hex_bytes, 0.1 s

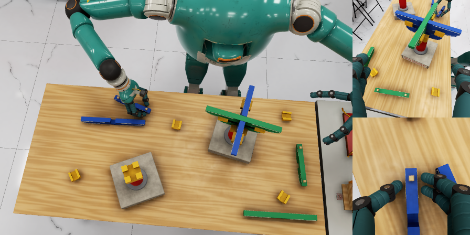R -138 1141 489, 39 89 -21, -40 -4 -92, 28, tips 0 -22 145, 12 23 146, -12 23 146. L 426 879 345, -76 64 -10, -10 4 99, 126, tips 0 75 145, 12 -74 147, -12 -74 147. Base. Camera 1168, -1 93 37, 100 1 0

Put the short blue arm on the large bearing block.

7FE7FF80D800800800D488007AA82C80084981C80084981C800800800800800800000800800800800800800800800800800800800
